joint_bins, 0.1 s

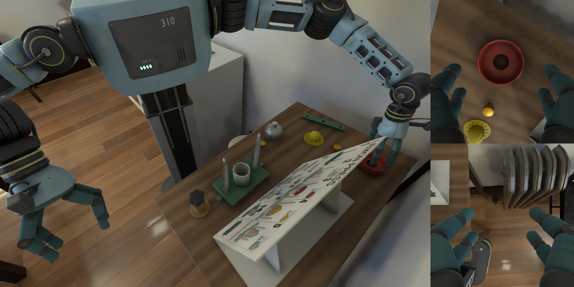R joints 12 76 -10 136 -116 77 -53, 444 -276 260, 49 10 -86, 20 -98 0, 69, tips 19 -43 131, 19 42 131, -19 43 131, -19 -42 131. L joints 78 67 -103 61 -87 60 -55, 496 563 89, 10 8 -99, 65 -76 0, 103, tips 19 60 131, 19 -60 131, -19 -60 131, -19 60 131. Torso joints 770. Base. Camera 677 -77 620, -64 23 -73, 42 91 -7

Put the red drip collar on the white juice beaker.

128 128 128 128 128 128 128 158 128 128 128 128 128 128 128 128 128 128 128 128 126 127 128 125 129 127 127 225 128 125 129 128 130 129 128 130 129 128 126 129 128 128 128 128
